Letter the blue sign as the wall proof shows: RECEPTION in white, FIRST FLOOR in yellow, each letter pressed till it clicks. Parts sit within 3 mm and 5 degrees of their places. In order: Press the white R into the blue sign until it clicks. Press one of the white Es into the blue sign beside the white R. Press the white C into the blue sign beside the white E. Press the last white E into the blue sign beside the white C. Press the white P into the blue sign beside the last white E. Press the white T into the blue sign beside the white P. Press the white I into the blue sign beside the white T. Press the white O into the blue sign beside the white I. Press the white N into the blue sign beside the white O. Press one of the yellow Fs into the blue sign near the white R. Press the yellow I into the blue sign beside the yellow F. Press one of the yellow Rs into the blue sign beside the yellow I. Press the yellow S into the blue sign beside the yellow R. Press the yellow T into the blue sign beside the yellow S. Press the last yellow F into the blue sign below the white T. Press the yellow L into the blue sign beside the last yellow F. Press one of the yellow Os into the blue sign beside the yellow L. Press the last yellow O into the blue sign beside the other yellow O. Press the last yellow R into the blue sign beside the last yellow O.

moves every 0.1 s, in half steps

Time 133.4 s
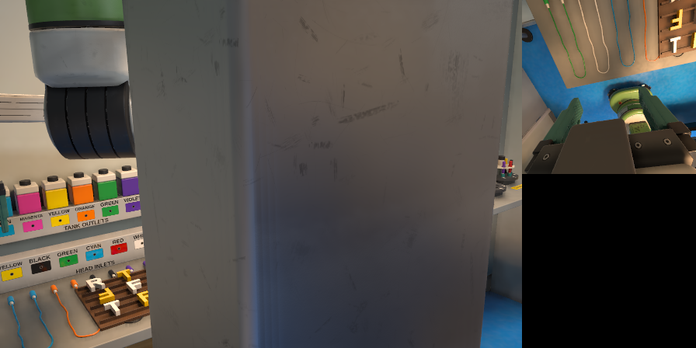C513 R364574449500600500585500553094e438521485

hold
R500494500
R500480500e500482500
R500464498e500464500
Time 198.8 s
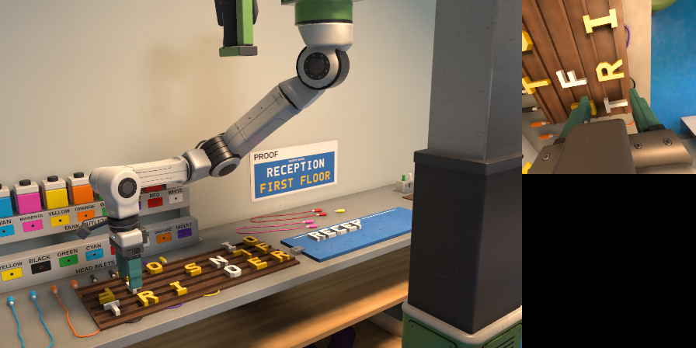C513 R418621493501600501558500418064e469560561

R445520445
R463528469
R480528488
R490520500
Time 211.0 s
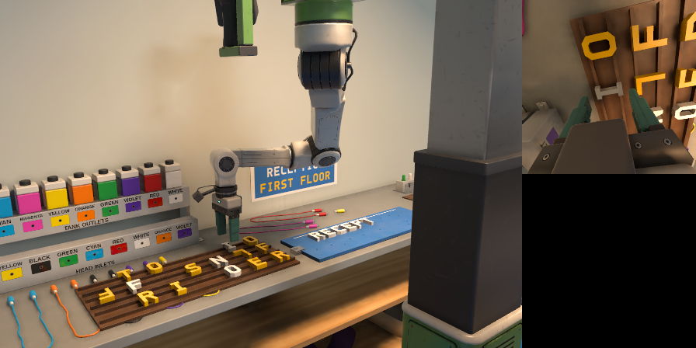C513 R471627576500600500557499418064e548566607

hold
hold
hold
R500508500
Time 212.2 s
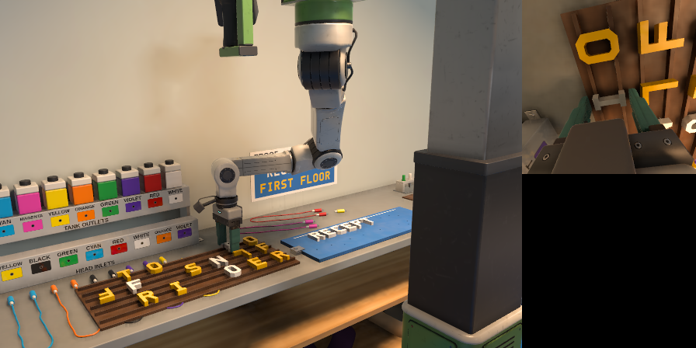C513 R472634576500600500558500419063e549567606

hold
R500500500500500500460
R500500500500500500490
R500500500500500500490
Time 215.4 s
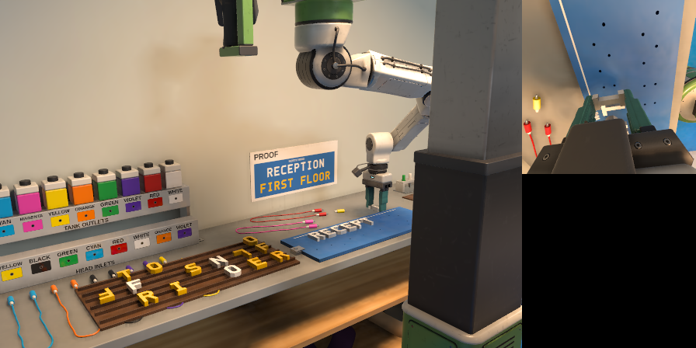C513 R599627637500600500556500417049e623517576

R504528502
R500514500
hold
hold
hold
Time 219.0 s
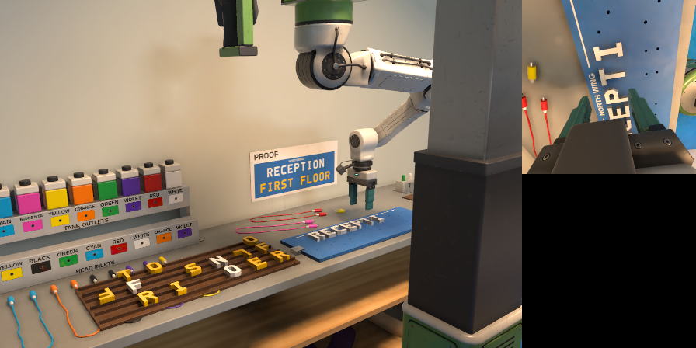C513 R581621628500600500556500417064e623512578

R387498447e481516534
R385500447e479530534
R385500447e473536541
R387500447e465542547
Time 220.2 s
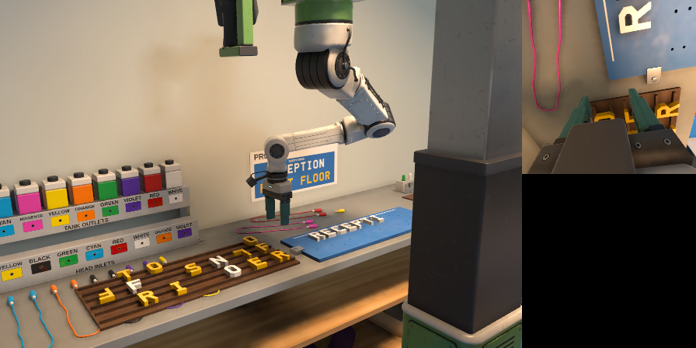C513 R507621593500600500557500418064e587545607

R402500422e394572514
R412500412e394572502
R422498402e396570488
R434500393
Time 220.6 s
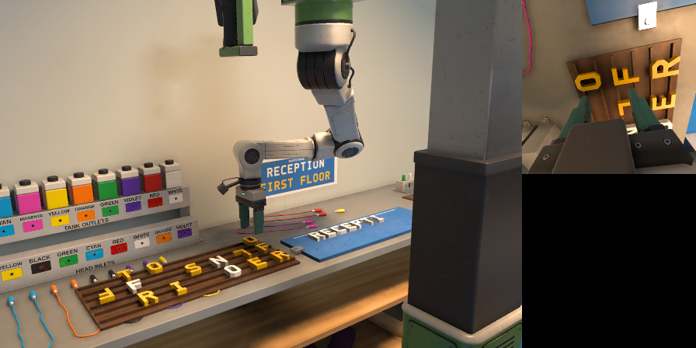C513 R488621574500600500557500418064e563561608

R447500387500498502500e388536496
R459500381e378516507
R471500383e374508503
R484500388e378502495
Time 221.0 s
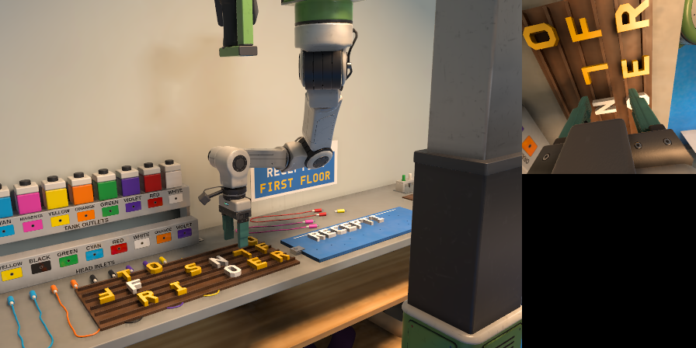C513 R479621552500600500558500418064e537566607

R492508408e394496492
R497524434e432504484
R497532462
R500530484
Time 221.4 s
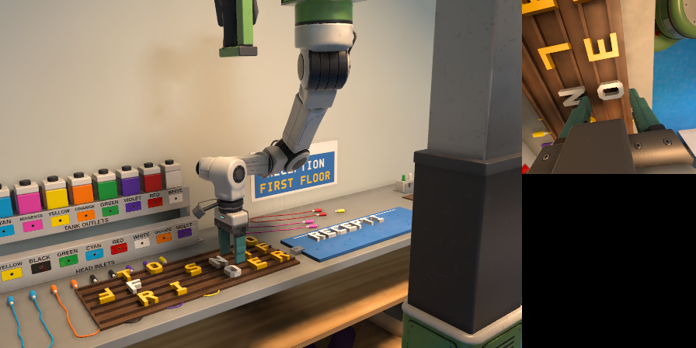C513 R477625534500600501558501418064e521568604

R500520496
R500510500
hold
hold
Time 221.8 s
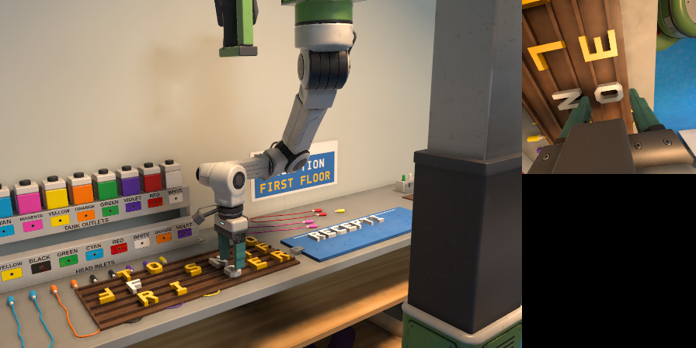C513 R477628533500600500558500418064e522568603

hold
R500508500
R500516500
R500522500
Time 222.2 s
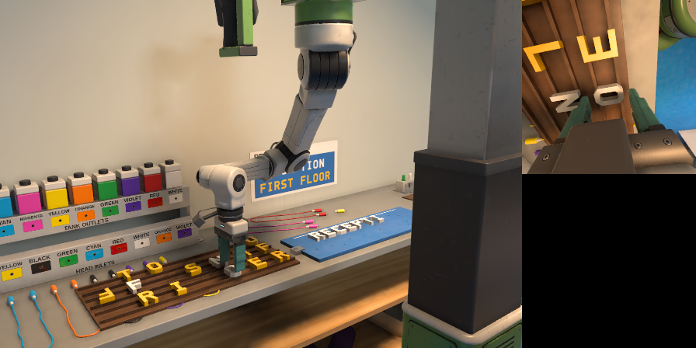C513 R477631533500600500558500418064e522568603

R500524500
R500520500
R500512500500500500460
R500504500500500500460
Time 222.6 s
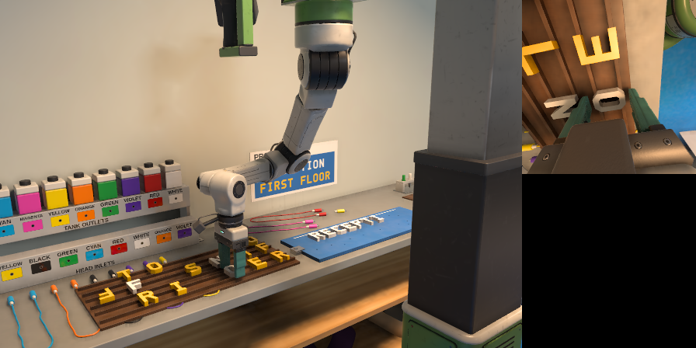C513 R477634533500600500558500418064e522569603

R500500500500500500460
hold
R500500500500500500460
R500500500500500500490
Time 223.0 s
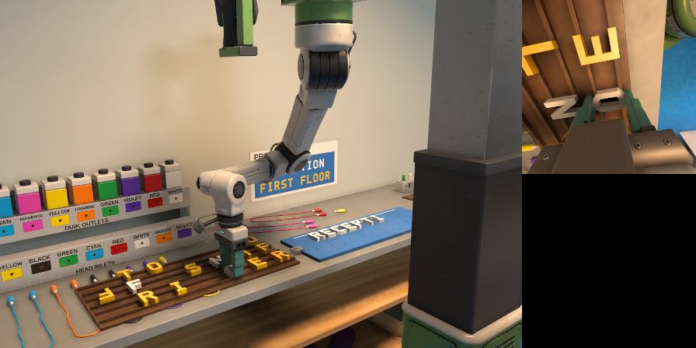C513 R477634533500600500558500418049e522569603

R500496500500500500490
R500482500500500500490
R502466506e504494506
R503448526e512482520
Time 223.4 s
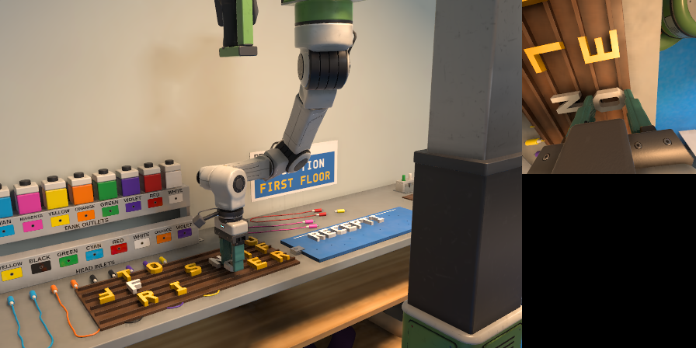C513 R477629534500600500558500418049e522568604

R503440550
R508454582
R512474608e565438563
R525490619e587432558
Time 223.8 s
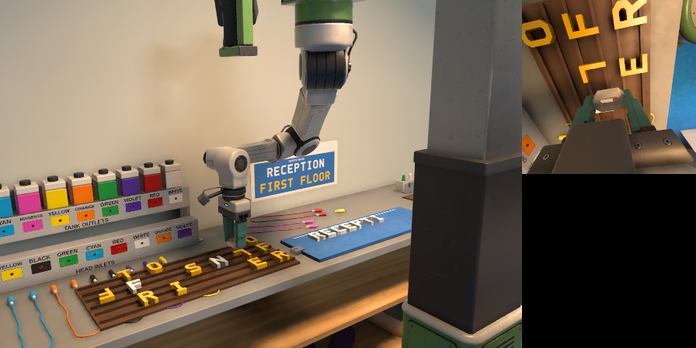C513 R479621554500600500558500418049e531557615

R537498617e595430550
R549500613e601428540
R558500609e607428528
R572498600e610426514
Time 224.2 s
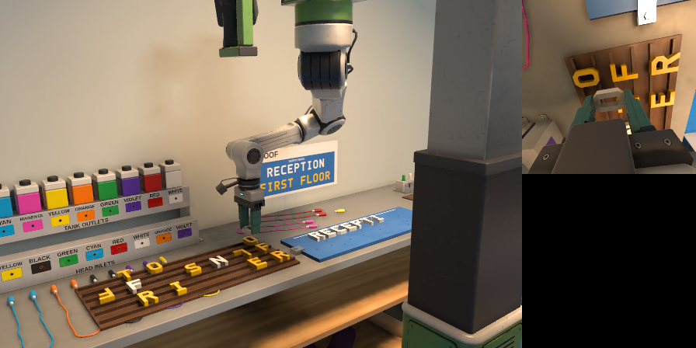C513 R490621578499600500558500418049e553542623

R584500592500502500500e612426502
R594500582e612428490
R600500572e608426482
R607498562e601428470
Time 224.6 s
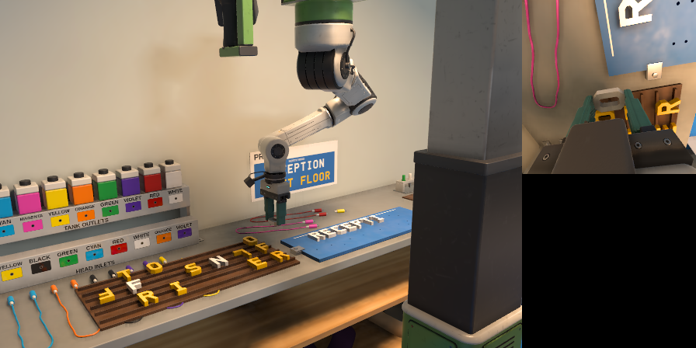C513 R511621595499600500557500418049e577526622

R611500558500500498500e597428464
R611500556e587428460
R611500554e579436452
R613500553e590458430
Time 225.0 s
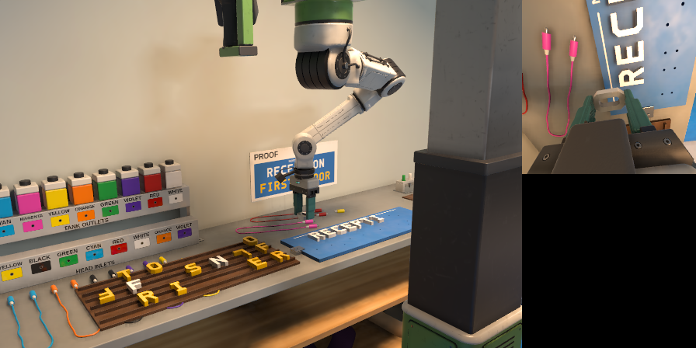C513 R535621607500600500557500418049e597511613

R613500555e592484412
R611500556e588500402
R611498556e570498410
R611500554e556504417
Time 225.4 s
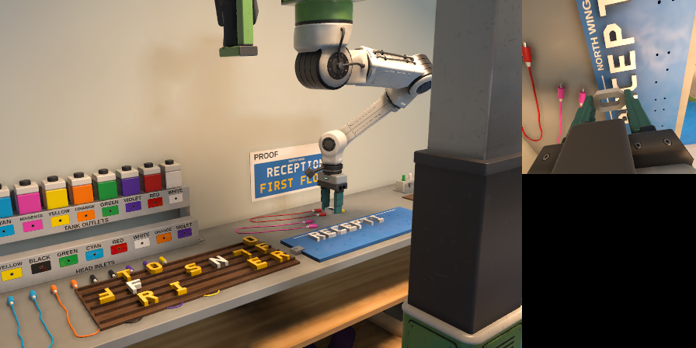C513 R560621619500600500557500418049e615509594

R611500554e541502433
R613500553500502500500
R613498555
R611500556
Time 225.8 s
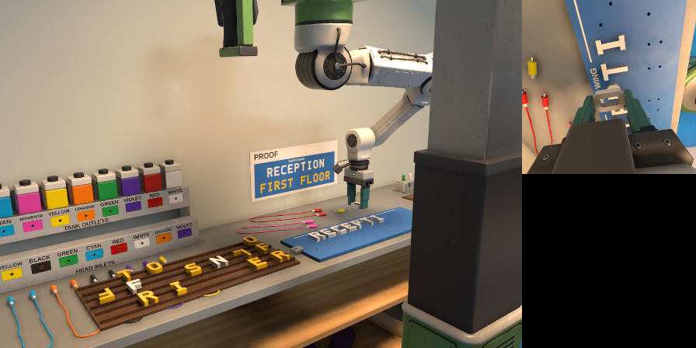C513 R584621631500600499556500417049e622508582

R609500554
R605502550
R595506544
R569524532
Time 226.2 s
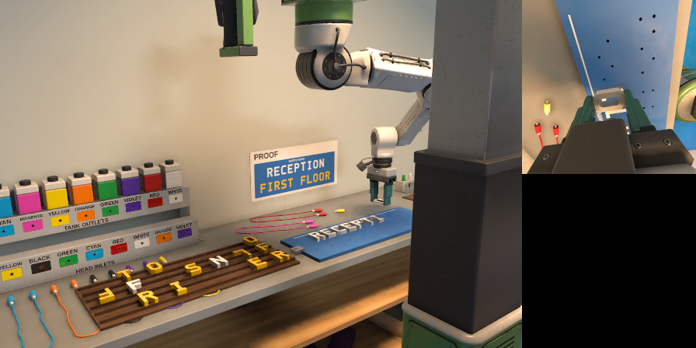C513 R606622642499600500556500417049e623512579

R540538521
R516540510
R504530502
R500514500
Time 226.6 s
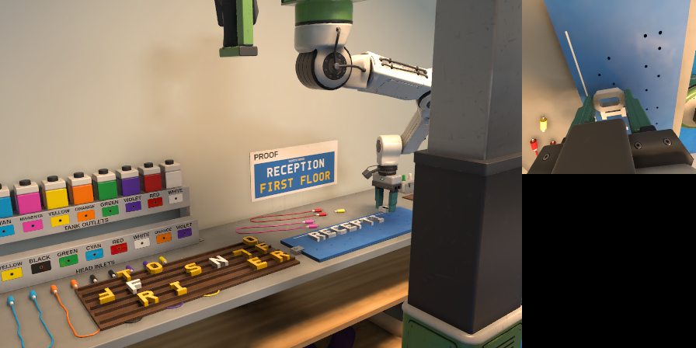C513 R609630643500600500556500417049e621519580

R498504500
hold
hold
R500510500
R500518498
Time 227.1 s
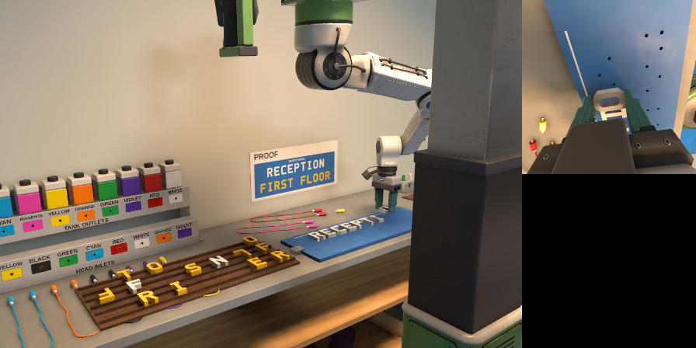C513 R609631644500600500556500417049e621520581

R498518498
R500514500
R500514500
R500512500
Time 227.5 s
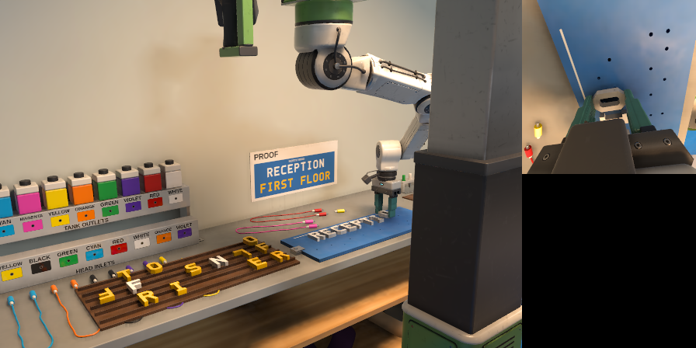C513 R609634643500600500556500417049e620523581

R500512500e498516492
R500516500e496526492
R500518500e496528490
R500526500e494528492
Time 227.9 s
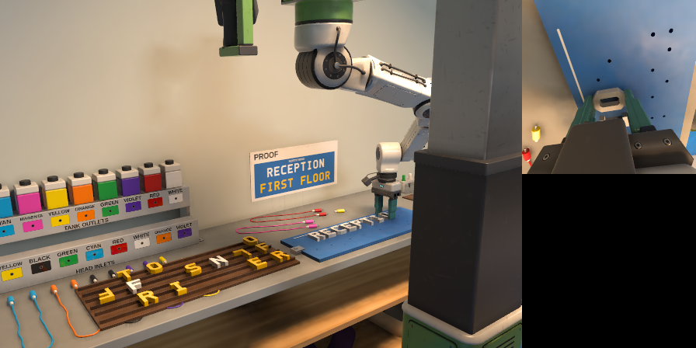C513 R609636644500600500556500417049e620526580

R498530498
hold
R498514500
R498500500
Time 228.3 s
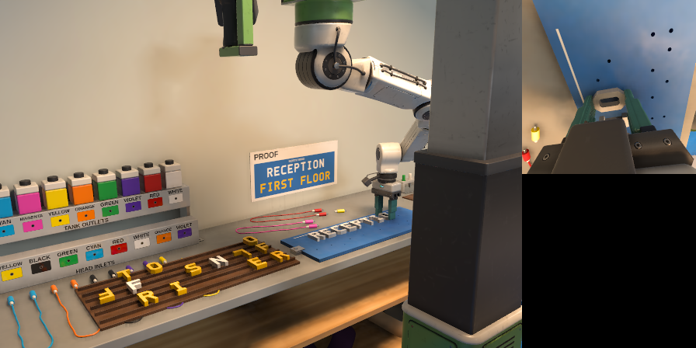C513 R609636643500600500556500417049e620527579

R498496500
hold
hold
R500496500500500500515
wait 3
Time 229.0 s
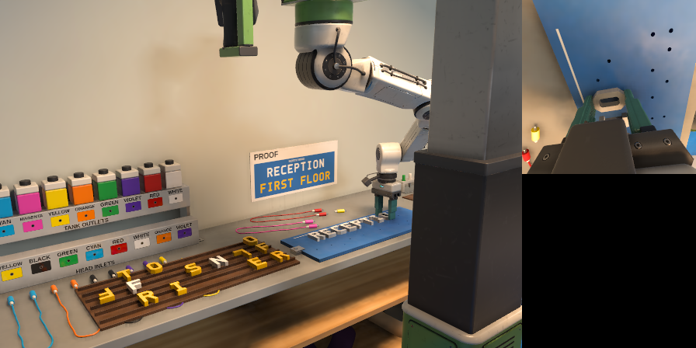C513 R609636643500600500556500417049e620526579

hold
hold
hold
hold
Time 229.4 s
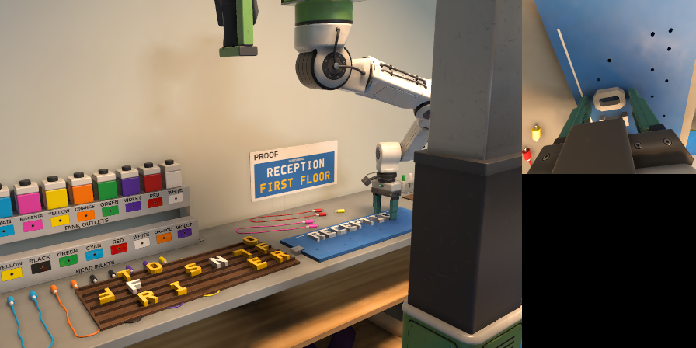C513 R609635643500600500556500417064e620526579

R500490500
R498474498
R488454492
R468436485
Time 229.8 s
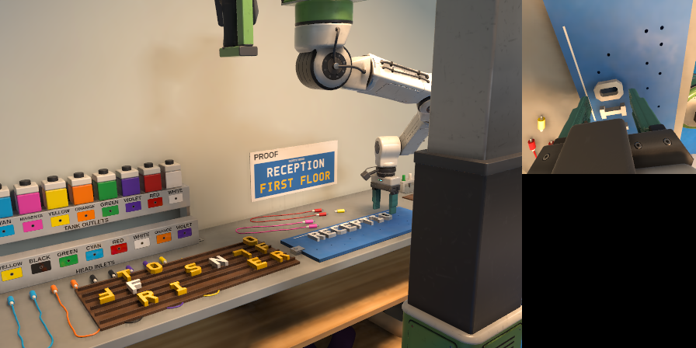C513 R607628642500600500556500417064e622522578

R439440471
R411462456
R393482446e502476504
R387494445e496490512
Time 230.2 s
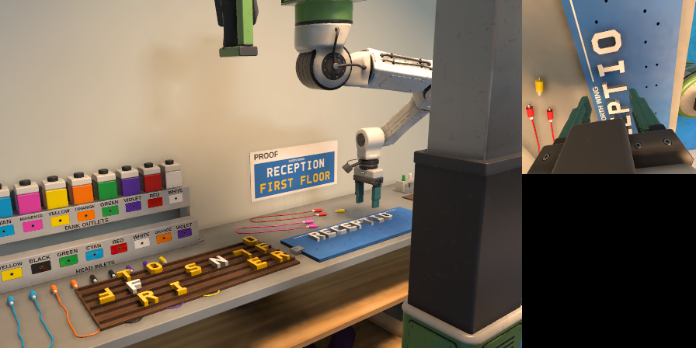C513 R587621633500600500556500417064e624512577

R385498445e490498522
R385500445e485504532
R385500445500498500500e481514536
R385500445e475526541
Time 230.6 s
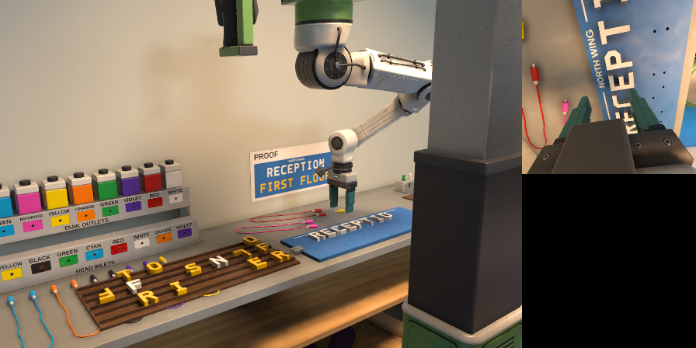C513 R563621620500600501557500418064e620513584

R387500445e469538543
R387500445e461548547
R387498445e453552551
R385498445e445558553
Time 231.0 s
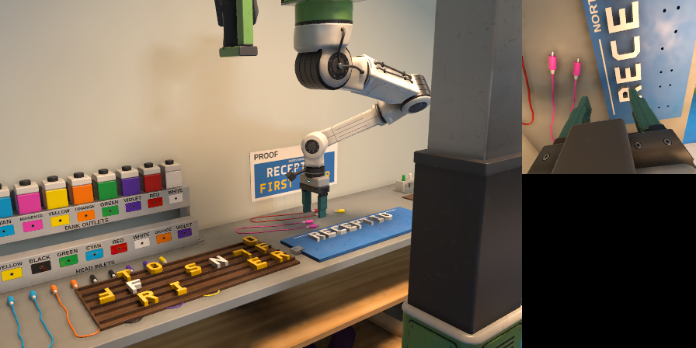C513 R538621608500600501557500418064e612523594

R385500445e433566554
R385500445e423572552
R387500445e411572550
R389500442e401572544
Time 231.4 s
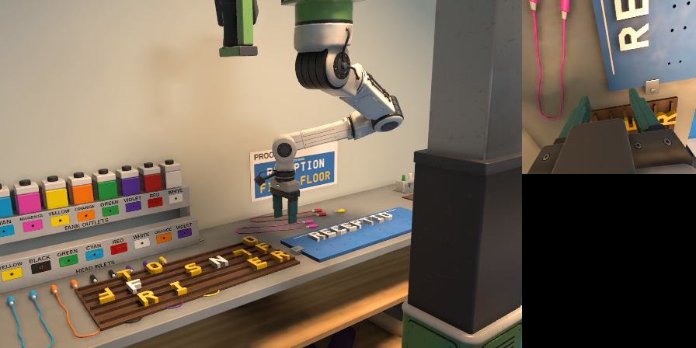C513 R513621596500600500557500418064e595538605

R391500436e395572536
R396498426500498500500e392574522
R406498416e392574508
R414500408e392572496
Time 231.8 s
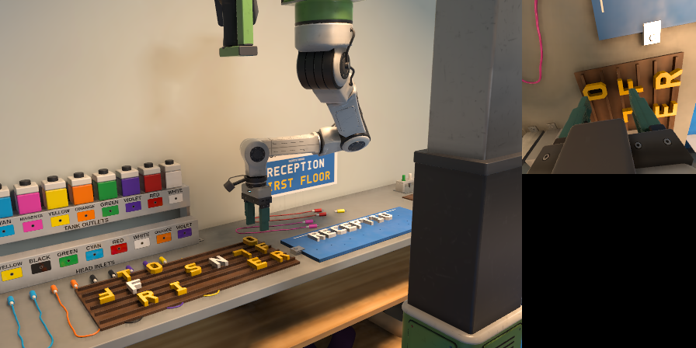C513 R492621579500600500558500418064e571554610

R418500404e388570485
R418498404e387568473
R422500406e381548479
R428500412e374516497
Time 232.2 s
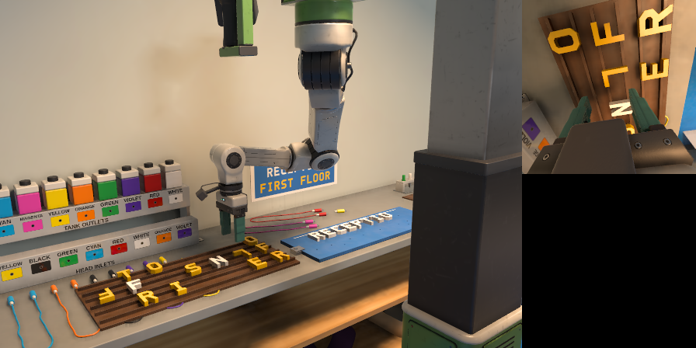C513 R475621559501600500558500418064e546567606

R440510427500498502500e382492509
R457524447e412486508
R475532469e454496499
R490530488
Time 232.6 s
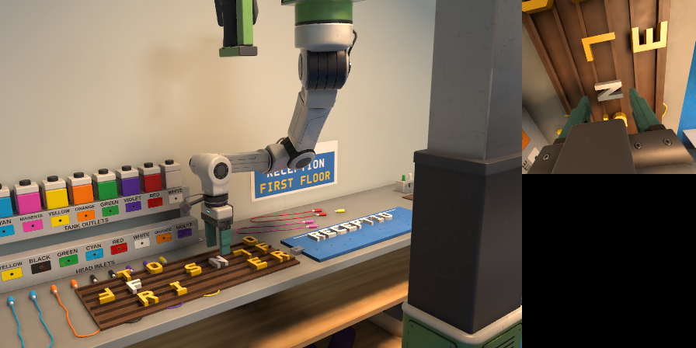C513 R466626549500600500558500419064e527566606

R498522498
hold
hold
hold
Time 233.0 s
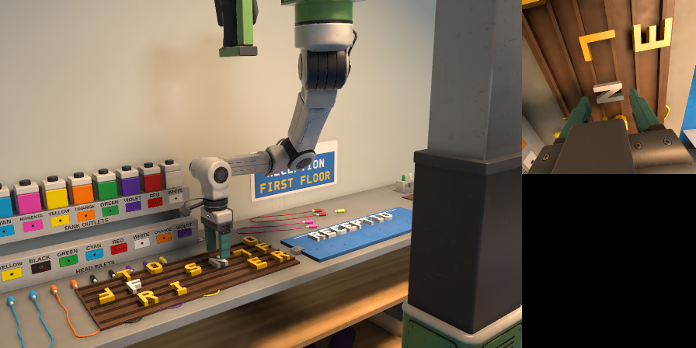C513 R466628549500600500558500419064e527567606

R500508502
R500518500
R500524500
R500524500
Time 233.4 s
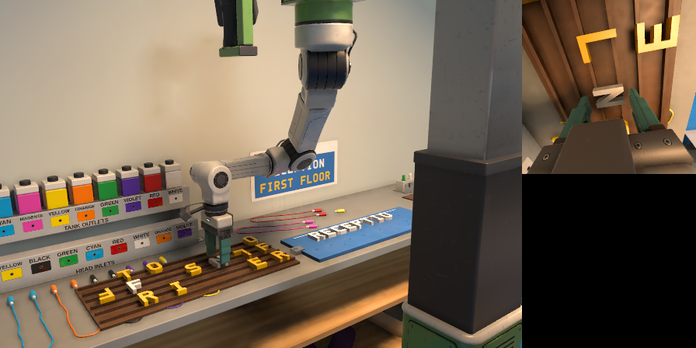C513 R466632549500600500558500419064e527567605

R500518500
R500512500500500500460
R500506500500500500460
R500502500500500500460
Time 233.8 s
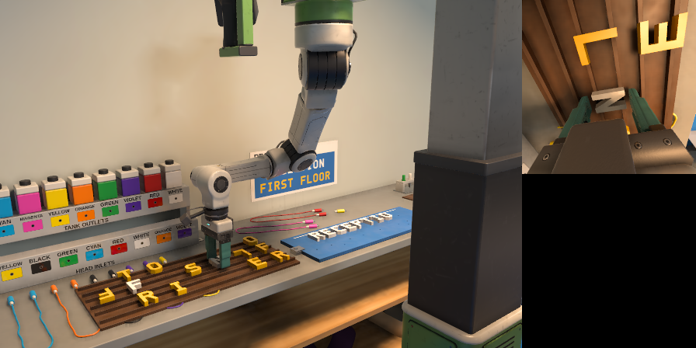C513 R466634549500600500558500419060e527568605

hold
R500498500500500500460
R500498500500500500490
R500496500500500500490
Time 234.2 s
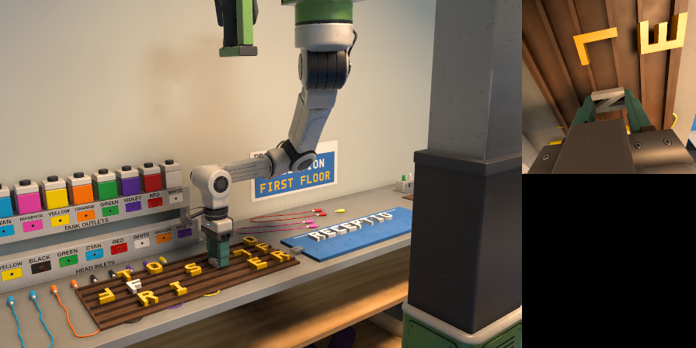C513 R466634549500600500558500419049e527568605

R500482500500500500490
R504466504
R516448520e518484520
R533440539e541472531
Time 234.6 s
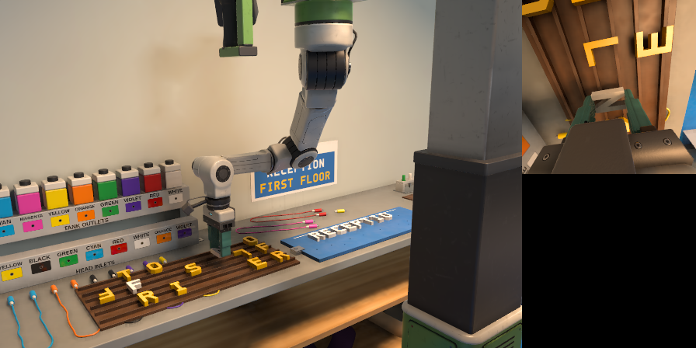C513 R469626552499600500558500419049e529566607

R553452565e571456544
R572476584e599444548
R580492594500502498500e613438541
R582498596e619432531
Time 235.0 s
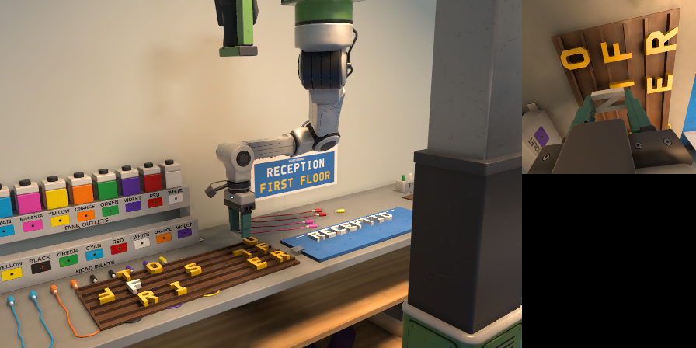C513 R482621567500600500558500418049e548554617

R582500596e618430519
R584500594e614426509
R592498586e612424498
R598498578e612424486
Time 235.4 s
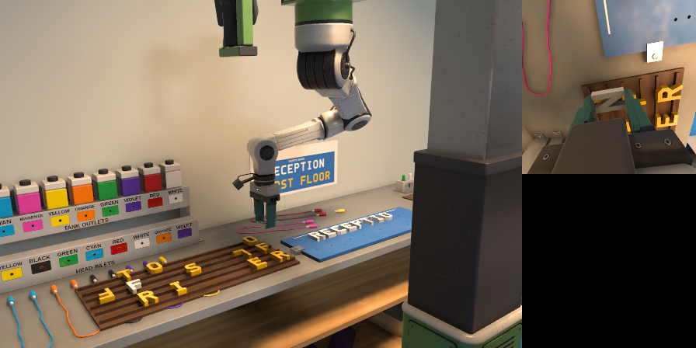C513 R503621590500600500558500418049e573538619

R604500568e609426474
R609500562e605428462
R613500555
R613500555500502500500
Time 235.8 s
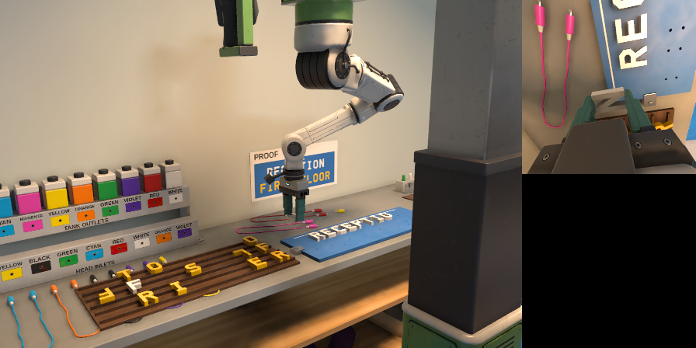C513 R527621603500600500557500418049e596523611

R611500556
R611500556e563436451
R611500558e559458441
R613498557e558478429
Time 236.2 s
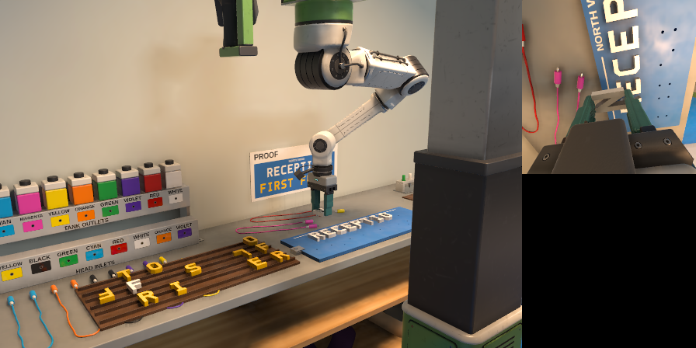C513 R551621616500600500557500418049e610509600

R613498555e558496419
R613500555e546504427
R611500556e531498447
R611500558e521496462
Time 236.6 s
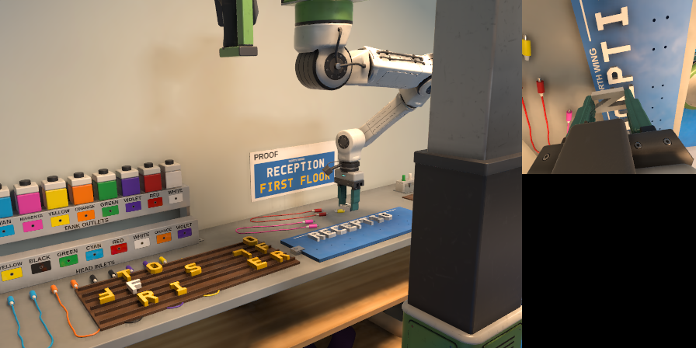C513 R575621628500600500557500418049e620509585

R611500558
R611500556
R613498555
R611500556
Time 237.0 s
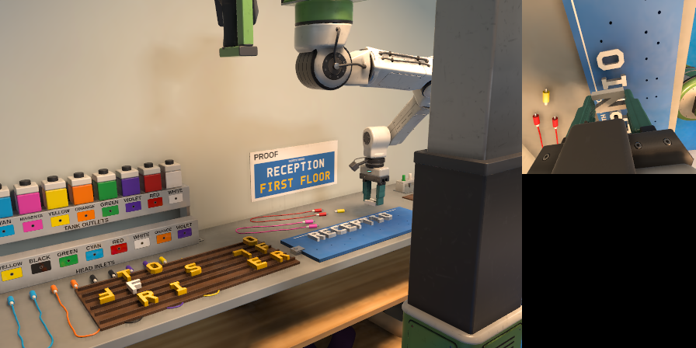C513 R600621640500600500557500418049e623510580

R605502552500502500500
R595506546
R569524534
R543540523
